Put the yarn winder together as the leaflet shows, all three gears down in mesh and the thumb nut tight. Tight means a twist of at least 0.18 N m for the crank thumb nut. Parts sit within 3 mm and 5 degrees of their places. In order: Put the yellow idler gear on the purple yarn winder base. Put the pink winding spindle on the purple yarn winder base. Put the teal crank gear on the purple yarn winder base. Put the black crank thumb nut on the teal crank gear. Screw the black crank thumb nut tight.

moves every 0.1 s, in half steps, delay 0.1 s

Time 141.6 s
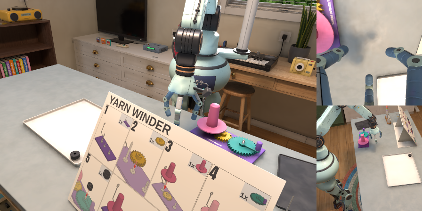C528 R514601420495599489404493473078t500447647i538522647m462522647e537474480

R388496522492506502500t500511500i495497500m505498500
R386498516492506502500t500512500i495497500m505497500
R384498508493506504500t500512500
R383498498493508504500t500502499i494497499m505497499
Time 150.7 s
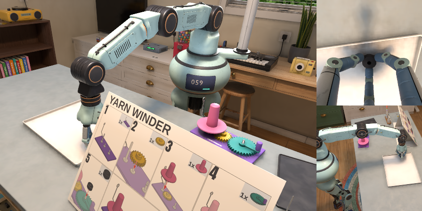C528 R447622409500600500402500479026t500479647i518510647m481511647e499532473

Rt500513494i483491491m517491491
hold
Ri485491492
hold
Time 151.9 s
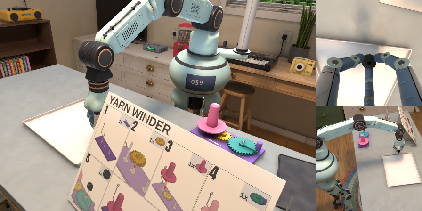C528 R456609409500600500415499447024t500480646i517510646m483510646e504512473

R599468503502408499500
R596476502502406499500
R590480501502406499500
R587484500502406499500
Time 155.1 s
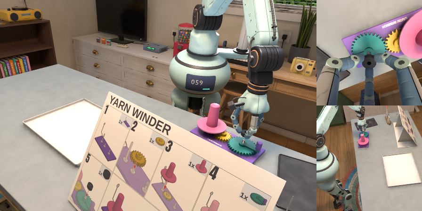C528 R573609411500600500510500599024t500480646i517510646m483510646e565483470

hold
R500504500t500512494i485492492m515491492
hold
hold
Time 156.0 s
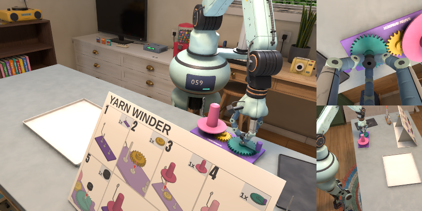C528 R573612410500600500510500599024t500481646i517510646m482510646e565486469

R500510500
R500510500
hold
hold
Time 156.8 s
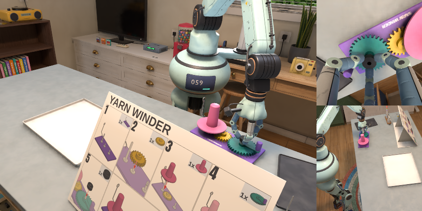C528 R573614410501600500526500597024t500481646i517509646m483511646e565487468

R502500499500612500500
R502500499500614500500
R502500499501612498500i483492491m515490491
R502500499501614498500
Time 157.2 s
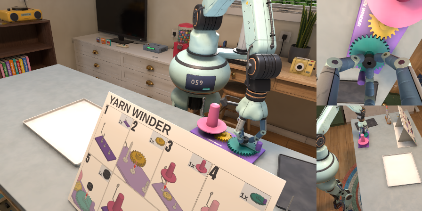C528 R573614410500600500587500549024t500480646i518509646m483511646e565487468

R500500500500614500500
R502500499500614500500
R502500499499612498500
R500500500499614498500
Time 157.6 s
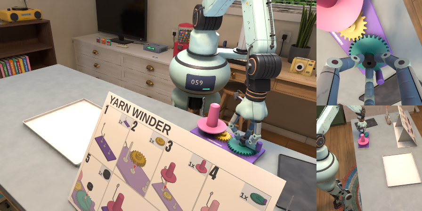C528 R573614410500600500594500465024t500480646i517509646m483510646e565487468

R502500499502614499500
R502500499502614499500
R500500500499612498500
R500500500499614498500
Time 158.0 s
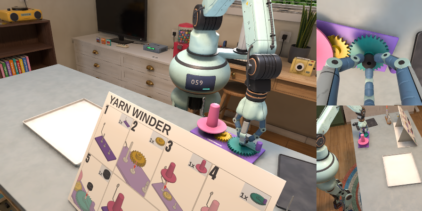C528 R573614410500600500534500406024t500480646i517510646m483510646e565487468

R500500500500614500500
R500500500500614500500
R500500500499612498500
R500500500499614498500
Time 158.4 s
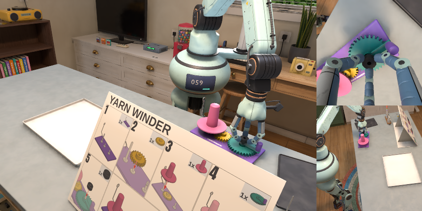C528 R573614410500600500451500413024t500480646i517510646m483510646e565487468

R500500500500614500500
R500500500502614499500
R500500500499614498500
R501500502499614498500
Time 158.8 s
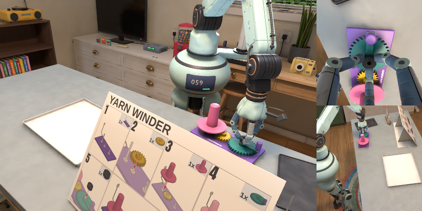C528 R573614410500600500402500480024t500480646i517510646m483510646e565487468

R502500501500612500500
R500500500502612499500
R500500500502616499500
R500500500500606500500
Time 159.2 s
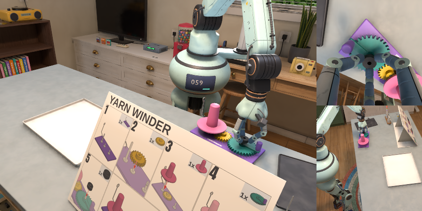C528 R573614410500600500422500562024t500481646i517510646m483510646e565487468

R502500501500568500500
hold
hold
hold
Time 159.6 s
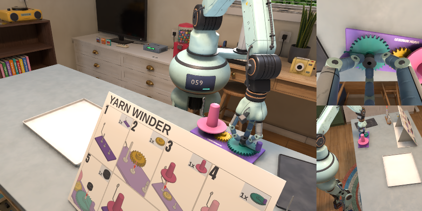C528 R573614410500600500463500593024t500481646i517510646m483510646e565487468

R500498500500496500500t500507497i491496496m508495496
R500496500500488500500t500501500i499500500m500500501
R502494499500468500500t500498500i502501500m498501500
R501492502500448500500t500497500i503501500m498501500
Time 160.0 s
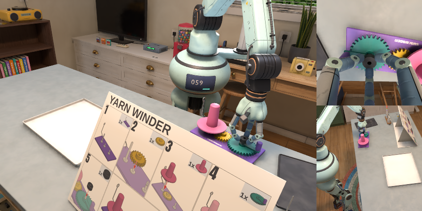C528 R573614410500600500456500590026t500480646i518511646m482511646e565487468

R500492500500422500500m499501499
R500492500500400500500
R500496500498392501500
R500498500498388501500t500499500m499501500
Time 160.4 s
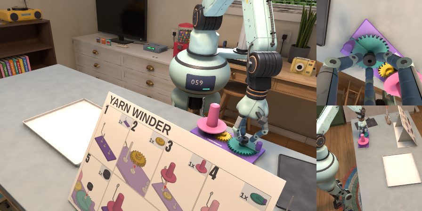C528 R573612410500600500411500546030t500477646i520512646m481512646e565486468

R500500500500388500500t500498500i501501500m498501500
R500500500501386502500m498501501
R500500500501388502500t500499501
R500500500500390500500
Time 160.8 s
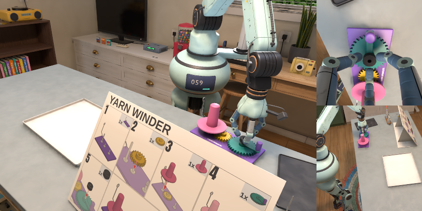C528 R573612410500600500407500463033t500475646i521512646m479513646e565486469

R500500500500390500500
R500500500500388500500
R500500500500386500500
R500500500498388501500
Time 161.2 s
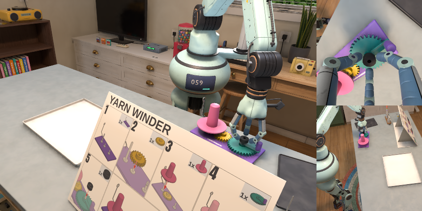C528 R573612410500600500466500406034t500475647i521512646m478513647e565486469

R500500500498386501500
R500500500501388502500
R499500498501388502500
R500500500500388500500
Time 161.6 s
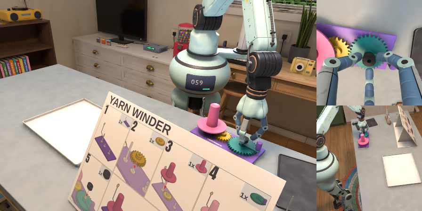C528 R573612410500600500549500413034t500475647i521512646m478513647e565486469

R500500500500390500500
R500500500498388501500
R500500500499388502500
R500500500501388502500
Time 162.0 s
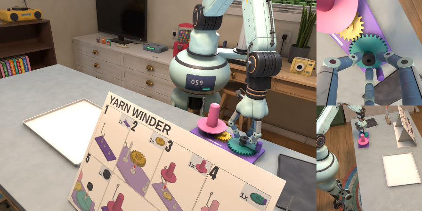C528 R573612410501600500598499479034t500475647i521512646m478513647e565486469

R500500500500388500500
R500500500500388500500
R500500500498386501500
R500500500498388501500
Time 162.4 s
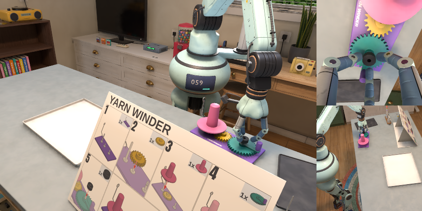C528 R573612410501600500580499559034t500475647i521512646m478513647e565486469

R500504500499386502500
R500508500501394502500
R500508500500434500500
hold
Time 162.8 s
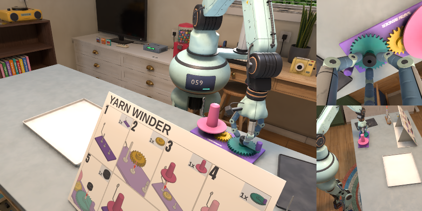C528 R573613410500600500514500599034t500475647i521512646m478513647e565487468

hold
R500500500500500500500
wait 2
R500500500500502500500t500506500i496498500m504497500
R500500500500506500500
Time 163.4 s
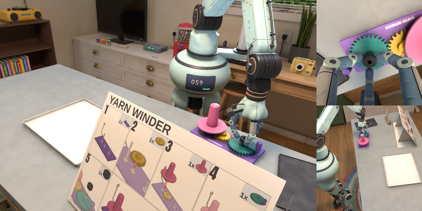C528 R573614410500600500510500599034t500475647i521512646m478513647e565487468

R500500500500510500500t500506500m504497500
R500500500500522500500t500501500i501500500m505497500
R501500502500560500500t500503499i498499499m502499499
R501500502500596500500t500506497i493496497m506496497
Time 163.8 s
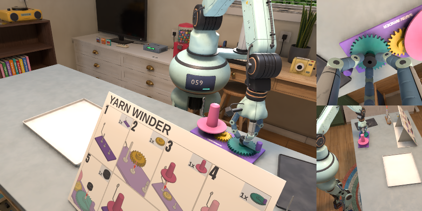C528 R573614410500600500520500598027t500480648i520511647m482511647e565487468

R500500500502610499500t500510495i488494495m509494495
R500500500501614498500t500513495i486493494m511493494
R501500502499616498500t500512495m511493494
R501500502500616500500
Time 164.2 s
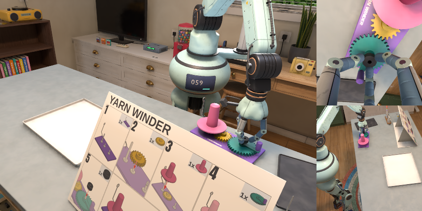C528 R573614410501600500584500555025t500480647i519510646m483510646e565487468

R501500502502616499500i489493494
R502500499502616499500
R502500499500616500500
R502500501499616498500
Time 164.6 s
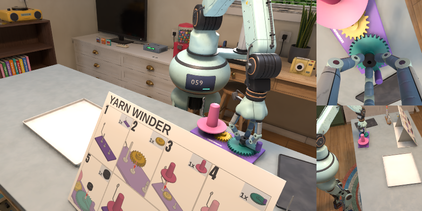C528 R573614410500600500596500471024t500480647i518510646m483510646e565487468

R502500501499614498500
R502498499501618498500
R502498499501616498500
R502500499500616500500
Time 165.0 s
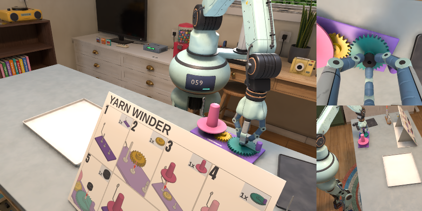C528 R573614410500600500539500408024t500480647i518511646m482510646e565487468

R502500499500616500500
R502500499499616498500
R502500499499616498500
R502498499500614500500
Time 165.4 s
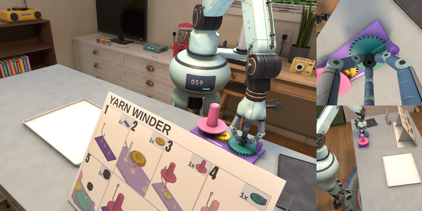C528 R573614410500600500445500417024t500481647i518511646m483510646e565487468

R501498498500618500500
R501500498499616498500
R499500498499614498500
R499498498500614500500i490492495m512492494
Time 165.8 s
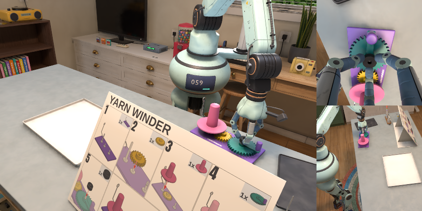C528 R573614410500600500402500480024t500481647i518511646m483510646e565487468

R500500500500616500500
R500500500500614500500
R500500500500614500500
R500500500500606500500
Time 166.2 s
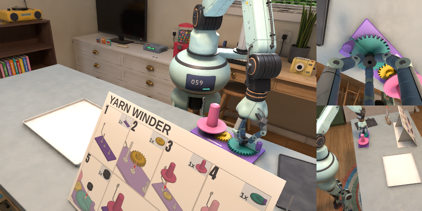C528 R573614410500600500422500562024t500481647i518511646m483510646e565487468

R500500500500566500500
R500500500500522500500
Rt500509496i491493496m509494495
Rt500508497i493494497m507495497
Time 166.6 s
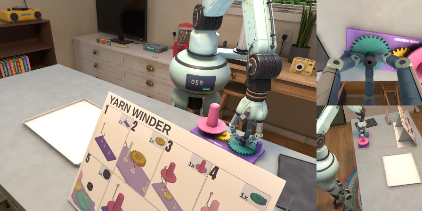C528 R573614410500600500462500593024t500481647i518511646m483510646e565487468

Rt500506498i494496498m505496498
R498498501500496500500t500502499i498498499m502499499
R498496501500488500500t500499500i501500500m499500500
R500494500500470500500t500497500i503501500m498502500
R500492500500450500500t500497500i504502500m497502500
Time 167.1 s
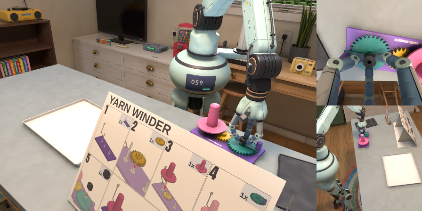C528 R573614410500600500458500591027t500479647i519511647m482510647e565487468

R500494500500424500500
R500496500500400500500t500497500i500501500
R500498500500390500500t500498499i499500500
R500500500500390500500i499500500
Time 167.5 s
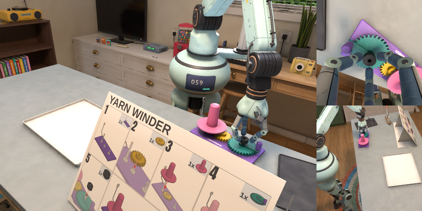C528 R573612410500600500416500554033t500476647i522513647m479512647e565486469

R500500500498388501500
R500500500498388501500
R500500500501388502500
R499500498501390502500
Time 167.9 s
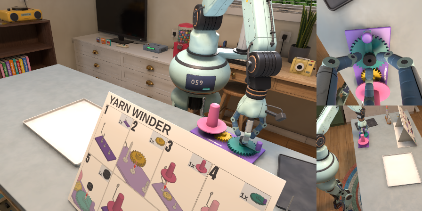C528 R573612410500600499404500473034t500475646i521513646m479512647e565486469

R500500500500388500500
R500500500500388500500
R500500500500386500500
R500500500500386500500
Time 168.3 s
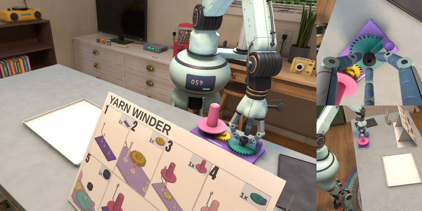C528 R573612410500600500456500410034t500475646i521513646m479512647e565486469

R500500500498388501500
R500500500498390501500
R500500500501388502500
R500500500501386502500
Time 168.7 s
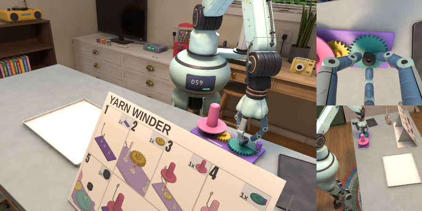C528 R573612410501600499539499408034t500475646i521513647m479512647e565486469

R500500500500386500500
R500500500498388501500
R498500501499388502500
R500500500501388502500
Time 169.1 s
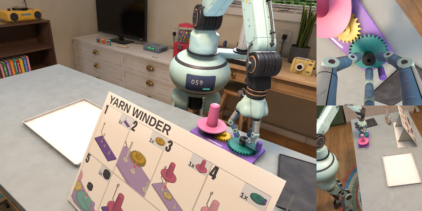C528 R573612410501600500595499469034t500475646i521513646m479512647e565486469

R500500500500388500500
R500500500500388500500
R500498500498390501500
R500500500498388501500
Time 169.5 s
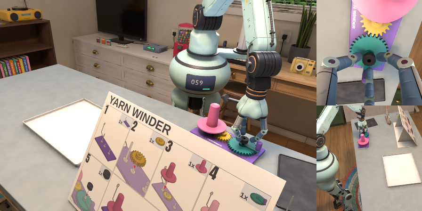C528 R573612410501600500586499552034t500475646i521513647m479512647e565486469

R500504500499388502500
R500508500501396502500
R500506500500436500500
R500504500500480500500
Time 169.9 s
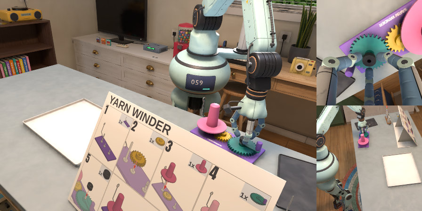C528 R573613410500600500520500598034t500475646i521513646m479512647e565486468

R500502500500496500500
R500500500
hold
Rt500504500i496497500m504497500
R500500500500502500500
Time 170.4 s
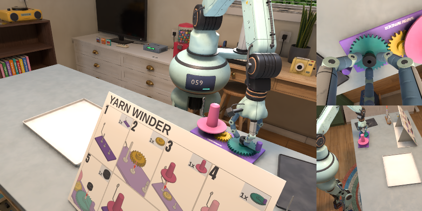C528 R573614410500600500510500599034t500475646i521513646m479512647e565487468

R500500500500506500500t500504500i496497500m504498500
R500500500500510500500t500504500i498499500
R500500500500522500500t500500501
R500500500500560500500t500503498i494497497m506496497
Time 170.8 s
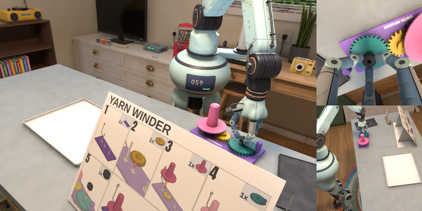C528 R573613410500600500514500599027t500478647i519510647m482511647e565487468

R500502500500596500500t500507497i489495495m511493495
R500502500499612498500t500510495i486493493m513491493
R500500500499614498500t500509496i487494494
R500500500502616499500
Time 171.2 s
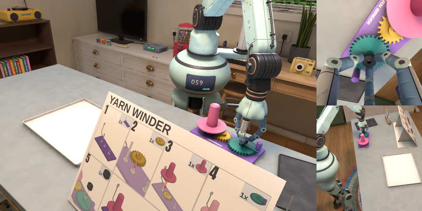C528 R573614410500600500569500572025t500479646i518509646m483510646e565487468

R500500500502616499500
R500500500500614500500
R500500500500614500500
R500500500501616498500
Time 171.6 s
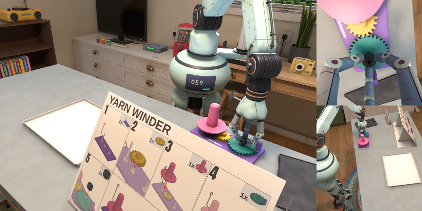C528 R573614410500600500600500492024t500480646i518510646m483510646e565487468

R500500500501616498500
R500500500500614500500
R500500500500616500500
R500500500499614498500
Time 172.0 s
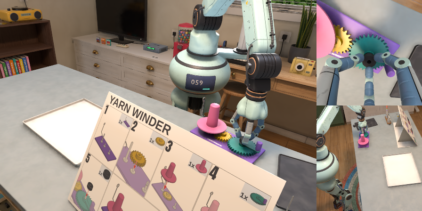C528 R573614410500600500558500418024t500479646i518509646m483510646e565487468

R500500500499616498500
R500500500502618499500
R500500500502614499500
R501500502499614498500
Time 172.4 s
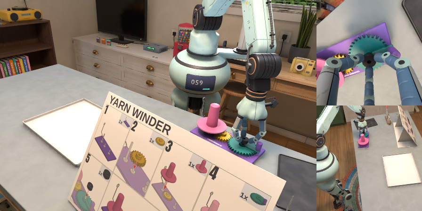C528 R573614410500600500474500404024t500479646i518509646m483510646e565487468

R501500502499616498500
R500500500500614500500
R500500500500614500500
R500500500500616500500
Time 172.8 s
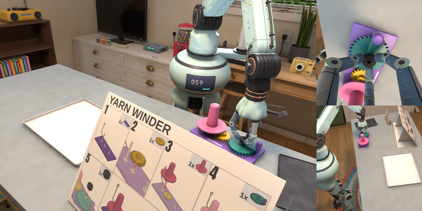C528 R573614410500600500409500458024t500480646i518510646m483510646e565487468

R500500500499616498500
R502500499499614498500
R502500499502616499500
R500500500502614499500
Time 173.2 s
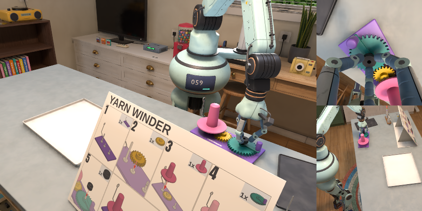C528 R573614410500600500410501544024t500480646i518510646m483510646e565487468

R500500500500608500500
R500500500500568500500
R500500500500524500500
R500500500500504500500
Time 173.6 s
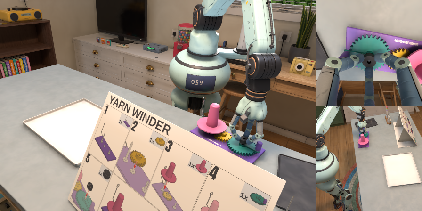C528 R573614410500600500461500592024t500480646i518510646m483510646e565487468

hold
Rt500506498i490496496m509493496
R500498500500496500500t500502499i497499499m503498499
R500496500500488500500t500499500i501501500m499501500
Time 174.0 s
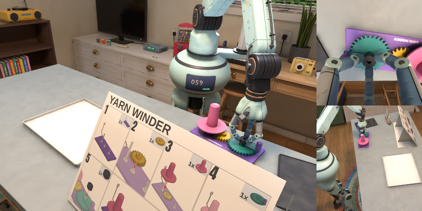C528 R573614410500600500462500592025t500479646i518510646m482510647e565487468

R500494500500470500500t500497500i503501500m498502500
R500494500500448500500m498502500
R500494500500422500500i502501500
R500496500498400501500i502501500m498501500
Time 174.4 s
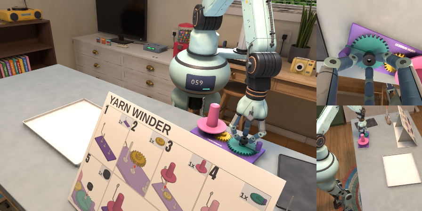C528 R573613410500600500436500577030t500477646i520511646m480511647e565486468

R500498500498392501500t500499500i501501500m498501500
R500500500500390500500i501501500
R499500498501388502500
R499500498499388502500
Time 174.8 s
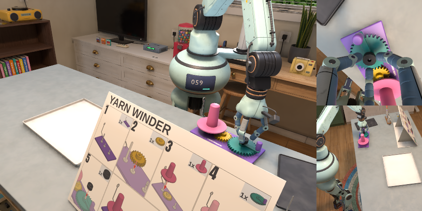C528 R573612410500600500400500505033t500476646i521512646m479512647e565486469

R500500500500388500500
R501500502500388500500
R500500500500390500500
R500500500500390500500
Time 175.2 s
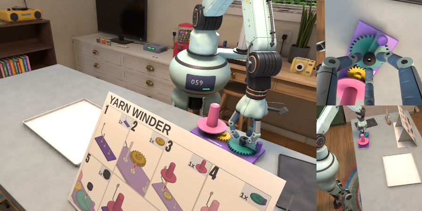C528 R573612410500600500430500428034t500475646i522512646m478513647e565486469

R500500500500388500500
R500500500498388501500
R500500500499386502500
R500500500501388502500
